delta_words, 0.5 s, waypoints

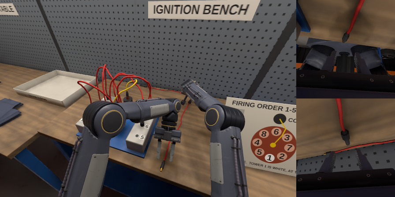R 318 517 718, 41 71 58, -81 -1 58, 50. L 71 516 268, -15 71 -69, 98 0 -21, 43. Base. Camera 1433, 0 60 80, 100 0 0

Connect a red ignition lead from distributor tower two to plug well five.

R left 6 down 48 near 3 cw 6 close 6 L left 2 down 49 near 4 cw 2 close 6 B500500500
